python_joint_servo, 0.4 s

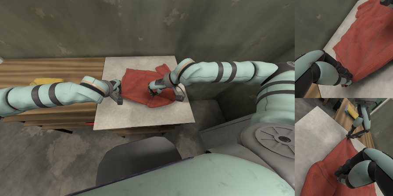R joints 59 73 -58 137 81 -60 36, 382 -126 62, 0 0 -100, 49 87 0, 0, tips 11 38 103, 19 42 105, 3 42 106. L joints 73 48 -71 128 64 -93 102, 437 43 50, 2 -1 -100, -92 40 -3, 0, tips 11 -34 106, 18 -42 105, 2 -42 106. Torso joints 204. Base. Head -14 52. Camera 153 -19 485, 45 -15 -88, -24 -97 4
right.servo_j([1.036, 1.271, -1.010, 2.390, 1.420, -1.054, 0.630])
right.gripper.move(0.000)
right.move_thumb(0.011, 0.038, 0.103)
right.move_index(0.019, 0.042, 0.105)
right.move_middle(0.003, 0.042, 0.106)
left.servo_j([1.277, 0.843, -1.239, 2.239, 1.125, -1.625, 1.784])
left.gripper.move(0.000)
left.move_thumb(0.011, -0.034, 0.106)
left.move_index(0.018, -0.042, 0.105)
left.move_middle(0.002, -0.042, 0.106)
torso.move(0.204)
base.move(0.000, 0.000, 0.000)
head.move(-0.243, 0.908)

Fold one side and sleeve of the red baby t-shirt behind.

right.servo_j([0.970, 1.221, -1.047, 2.330, 1.352, -1.019, 0.585])
right.move_thumb(0.011, 0.039, 0.103)
right.move_index(0.019, 0.041, 0.106)
left.servo_j([1.216, 0.819, -1.282, 2.178, 1.033, -1.548, 1.743])
left.move_thumb(0.015, -0.061, 0.095)
left.move_index(0.016, -0.027, 0.098)
left.move_middle(0.004, -0.033, 0.101)
torso.move(0.226)
head.move(-0.243, 0.907)
